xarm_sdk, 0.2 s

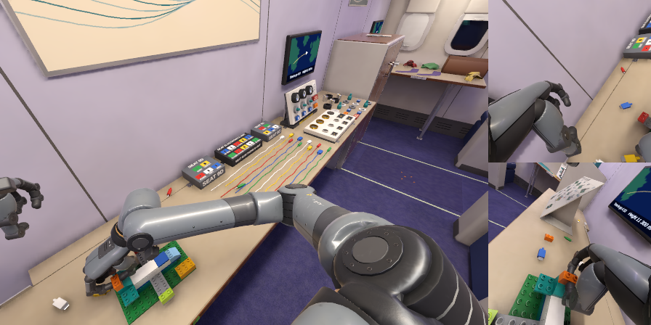R 470 68 860, -1 7 -100, 13 99 7, 4, tips 17 31 107, 25 57 108, 6 45 63, -14 43 56. L 594 143 1041, 1 0 -100, -99 17 -1, 25, tips 17 -18 108, 27 -75 109, 6 -44 75, -13 -40 67. Base. Head -38 38. Camera 117 -53 1389, 62 -49 -61, -62 -79 0
right.set_servo_cartesian([469.6, 68.4, 859.7, 175.8, -0.9, 172.4])
right.set_gripper_position(33)
right.move_thumb(16.7, 30.9, 106.9)
right.move_index(24.9, 57.1, 108.5)
right.move_middle(5.6, 45.2, 63.3)
right.move_ring(-13.6, 43.2, 56.0)
left.set_servo_cartesian([594.4, 142.8, 1040.9, -179.6, 0.2, -99.5])
left.set_gripper_position(222)
left.move_thumb(16.9, -17.9, 107.6)
left.move_index(26.6, -75.2, 109.0)
left.move_middle(5.6, -43.6, 74.7)
left.move_ring(-13.1, -40.2, 66.7)
base.move(0.0, 0.0, 0.0)
head.move(-38.0, 37.9)

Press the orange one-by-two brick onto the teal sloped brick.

right.set_servo_cartesian([470.0, 67.7, 852.8, 176.0, -1.1, 172.2])
right.set_gripper_position(0)
right.move_thumb(20.3, 43.4, 102.4)
right.move_index(23.9, 44.2, 100.4)
right.move_middle(5.6, 45.2, 63.2)
right.move_ring(-13.5, 43.2, 56.0)
left.set_servo_cartesian([595.8, 144.5, 1040.8, -179.6, 0.2, -99.5])
left.set_gripper_position(220)
left.move_thumb(17.0, -18.0, 107.6)
left.move_index(26.8, -75.3, 109.0)
left.move_middle(5.6, -43.7, 75.4)
left.move_ring(-13.2, -40.2, 66.8)
head.move(-37.9, 37.9)
